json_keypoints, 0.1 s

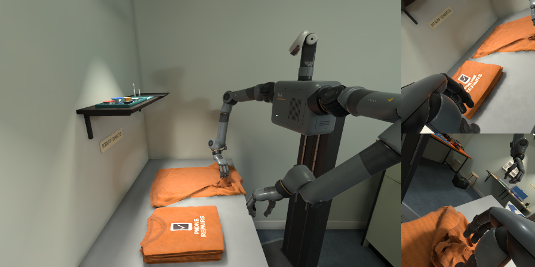R 360 -270 80, 2 12 -99, -7 99 12, 45, tips 17 16 123, 26 77 125, 6 78 125, -15 78 121. L 420 252 203, 7 -6 -100, -80 59 -9, 28, tips 17 -24 124, 26 -69 125, 6 -69 125, -15 -69 121. Base. Camera 808 785 722, -26 -92 -29, -96 27 -2
{"right": {"points": [358.1, -284.1, 198.7, 362.4, -301.6, 75.8, 358.2, -237.5, 83.5], "thumb": [16.8, 16.2, 123.4], "index": [26.3, 77.3, 124.6], "middle": [5.6, 77.6, 124.5], "ring": [-15.3, 77.6, 121.2]}, "left": {"points": [411.8, 258.4, 322.8, 400.5, 265.9, 201.2, 439.2, 237.3, 205.4], "thumb": [16.7, -24.4, 123.7], "index": [25.5, -68.9, 124.8], "middle": [5.6, -69.4, 124.6], "ring": [-14.6, -69.1, 120.6]}, "base": [0.0, 0.0, 0.000]}

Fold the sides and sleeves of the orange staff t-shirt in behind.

{"right": {"points": [365.4, -259.7, 193.7, 371.5, -284.1, 72.0, 361.4, -220.2, 75.9], "thumb": [16.9, 16.1, 123.4], "index": [26.4, 77.1, 124.6], "middle": [5.6, 77.4, 124.5], "ring": [-15.5, 77.4, 121.2]}, "left": {"points": [411.8, 258.5, 322.8, 400.5, 266.0, 201.1, 439.2, 237.5, 205.3], "thumb": [16.5, -23.6, 123.1], "index": [25.2, -69.0, 124.2], "middle": [5.6, -69.5, 124.6], "ring": [-14.1, -69.2, 120.5]}, "base": [-0.2, 0.0, 0.000]}
